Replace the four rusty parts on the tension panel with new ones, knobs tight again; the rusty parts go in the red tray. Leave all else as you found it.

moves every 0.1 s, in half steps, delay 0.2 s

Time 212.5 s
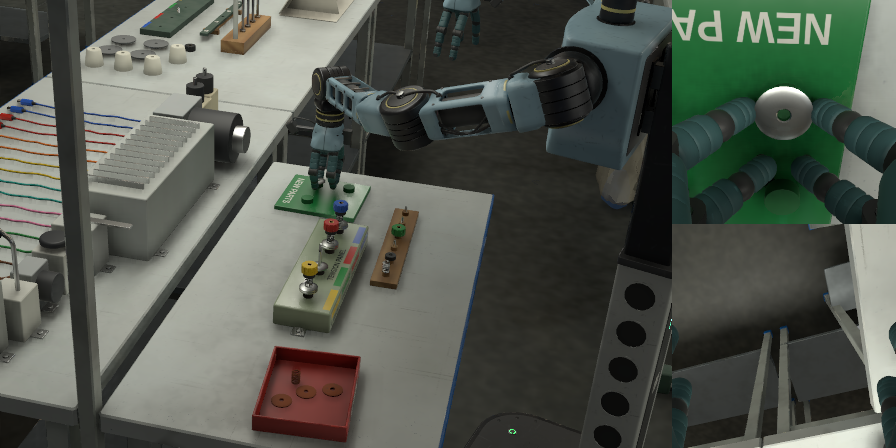C528 R573668787500600500452500412112t519434631i519566631m481566631r481434631e643625817 L506732742500600500523500597027t518521631i519478631m481488629r481512628e541667674

L502426446
L502426416
L502436384
L503444363
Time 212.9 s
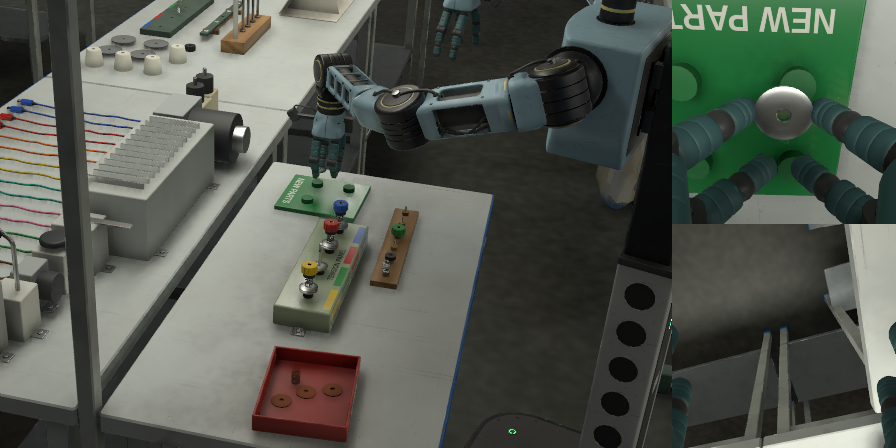C528 R573668787500600500452500412112t519434631i519566631m481566631r481434631e643625817 L506722737499600500523500597027t518521631i519478631m481488629r481512628e536665664

L504454349
L505460345
L506466343499500497500
L506466343
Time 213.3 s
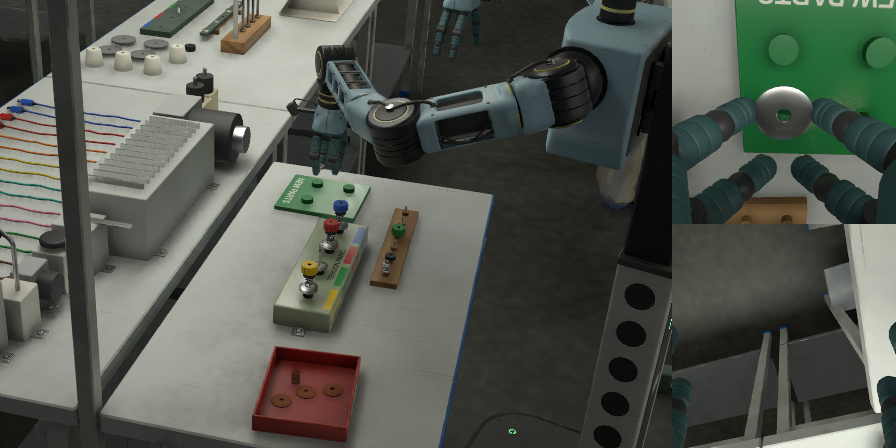C528 R573668786500600500452500412112t519434631i519566631m481566631r481434631e643625817 L506713716499600501523500597027t518521631i519478631m481488629r481512628e534663641

L506468343
L504468343
L504468343
L504468343
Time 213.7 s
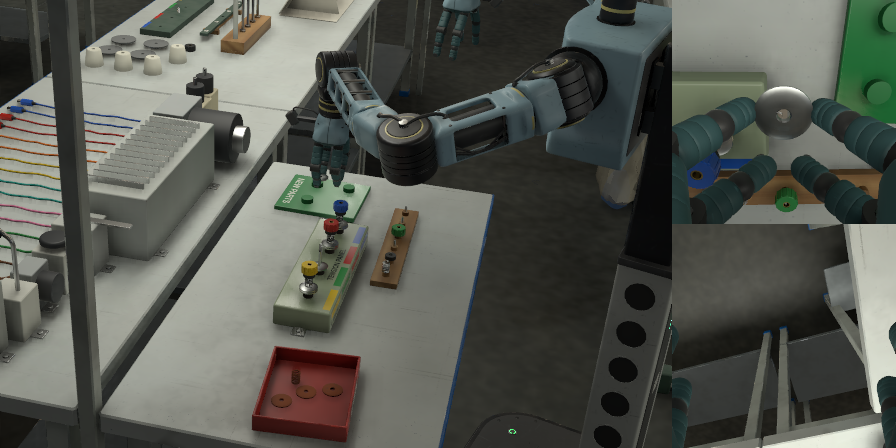C528 R573668786500600500452500412112t519434631i519566631m481566631r481434631e643626817 L506707690499600501523499597027t518521631i519478631m481488629r481512628e539658617

L506470343
L505476345
L506490354
L506504369
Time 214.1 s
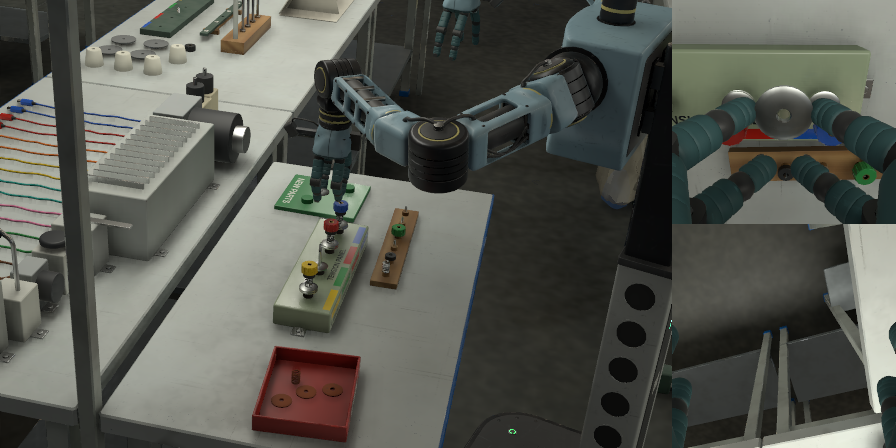C528 R573668786500600500452500412112t519434631i519566631m481566631r481434631e642626817 L507703665499600501523499597027t518521631i519478631m481488629r481512628e551649598

L505524396
L504540421
L502548452
L501546473
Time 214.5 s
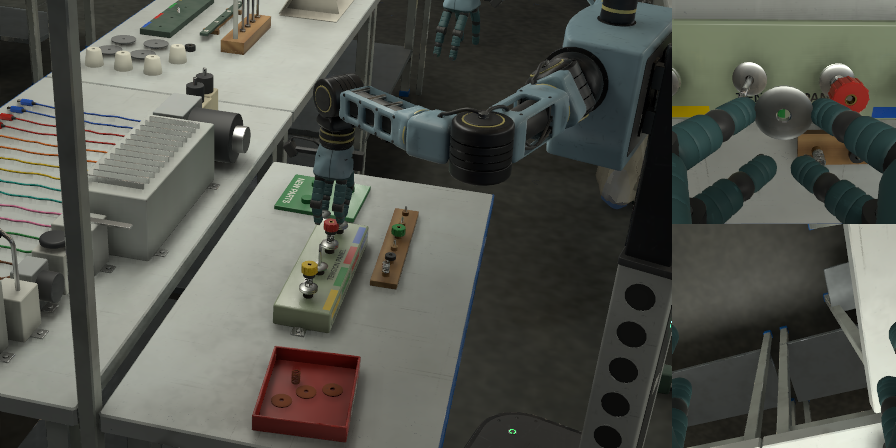C528 R573668786500600500452500412112t519434631i519566631m481566631r481434631e642625817 L507704644500600501523499597027t518521631i519478631m481488629r481512628e562641589

L502532488
hold
hold
L504500501
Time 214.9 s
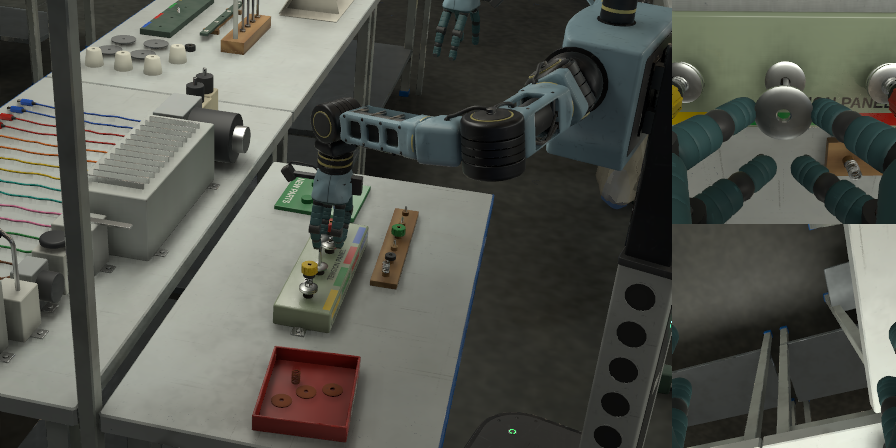C528 R573668786500600500452500412112t519434631i519566631m481566631r481434631e642625817 L507711639500600500523500597027t518521631i519478631m481488629r481512628e563640588

hold
hold
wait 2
L503498503
hold
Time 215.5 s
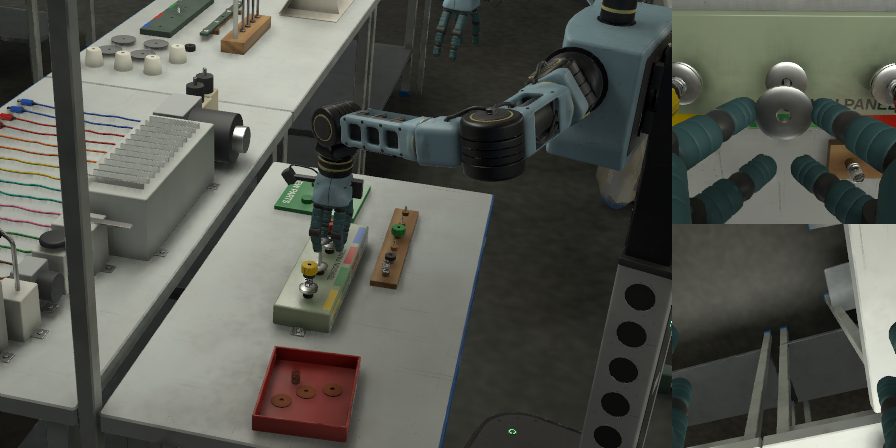C528 R573668786500600500452500412112t519434631i519566631m481566631r481434631e642625817 L507712639500600500523500597027t518521631i519478631m481488629r481512628e563640588

hold
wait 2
L502502501
L502506501
L502510501
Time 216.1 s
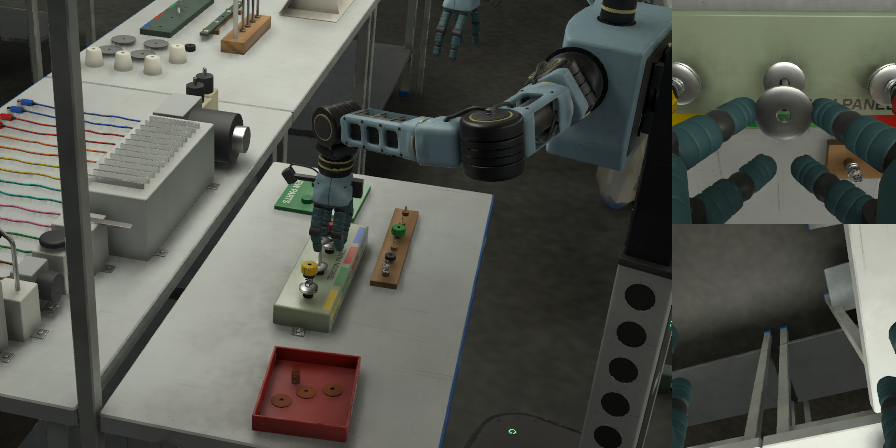C528 R573668786500600500452500412112t519434631i519566631m481566631r481434631e642625817 L507712639500600500523500597027t518521631i519478631m481488629r481512628e563641589

L502510501
L502508501
hold
hold
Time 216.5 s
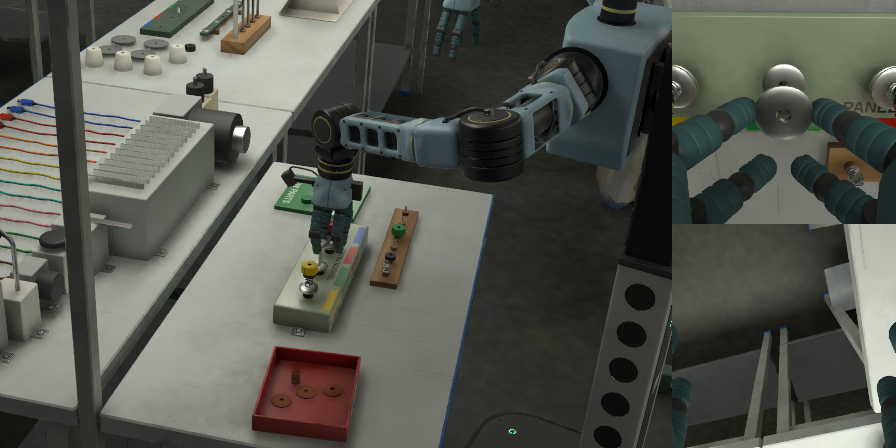C528 R573668786500600500452500412112t519434631i519566631m481566631r481434631e642625817 L507713639500600500523500597027t518521631i519478631m481488629r481512628e562641589

hold
L504512499
L504526499
L504538501
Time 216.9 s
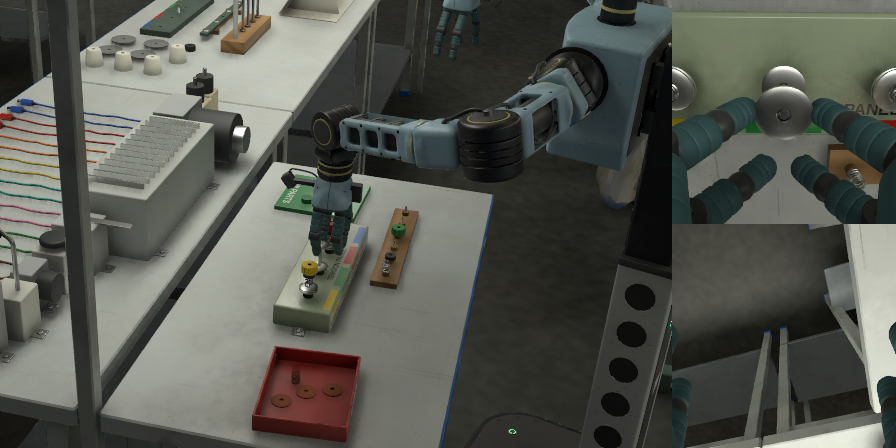C528 R573668786500600500452500412112t519434631i519566631m481566631r481434631e642625817 L507714639500600500523500597027t518521631i519478631m481488629r481512628e562641589

L502540501
L502538501
L502534501
hold
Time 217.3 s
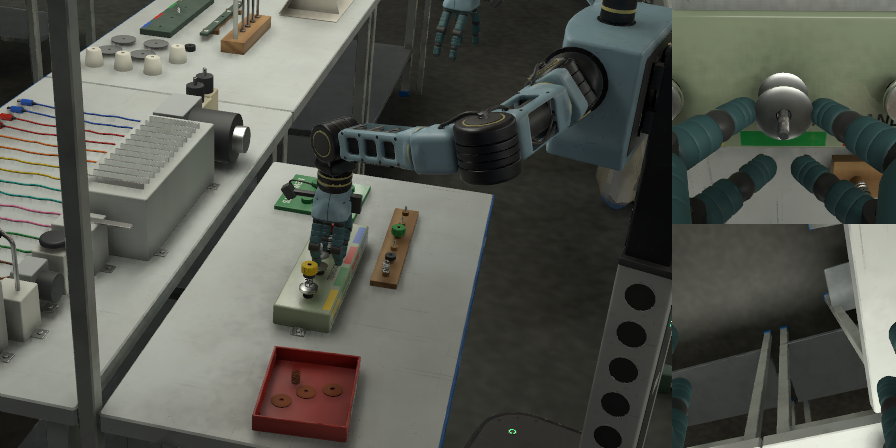C528 R573668786500600500452500412112t519434631i519566631m481566631r481434631e642625817 L507721640500600500523500597027t518521631i519478631m481488629r481512628e561643590

L503510499
L503502499
hold
hold
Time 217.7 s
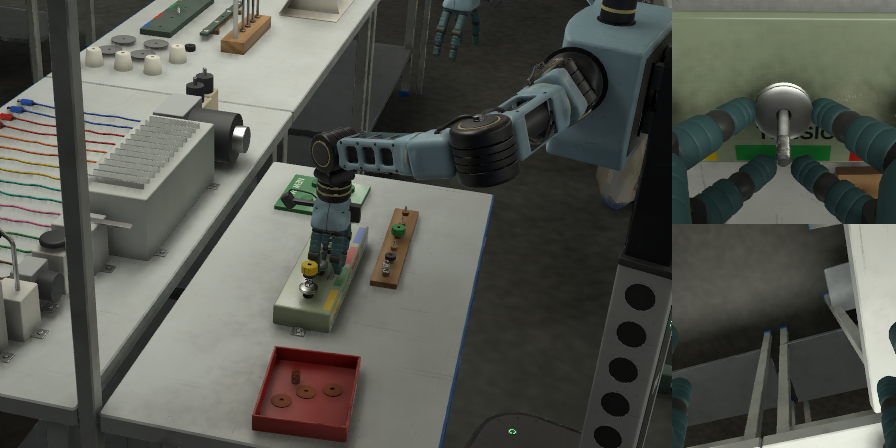C528 R573668786500600500452500412112t519434631i519566631m481566631r481434631e642625817 L507724639500600500523500597027t518521631i519478631m481488629r481512628e561644590

Lt500496499i500507498
Lt500499500i500502500
Lt500501500i500499500m500499500r500501500
L502496501t500503500i500497500m500497500r500503500
L502478501t500505500i500495500m500494501r500506501
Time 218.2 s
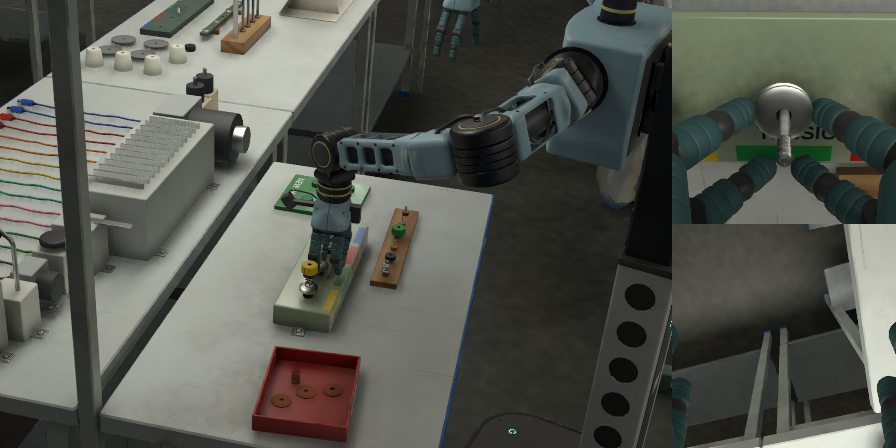C528 R573668786500600500452500412112t519434631i519566631m481566631r481434631e642625817 L507724639500600500523500597029t518522631i519477631m481488629r481512628e561644590

L502458501t501500500i500501500m500495503r500506503
L502440501t500495499i500507499m500501501r500499501
L504432501t500491498i500512498m500507499r500493499
L508434503t500496500i500505500m500498501r500502501
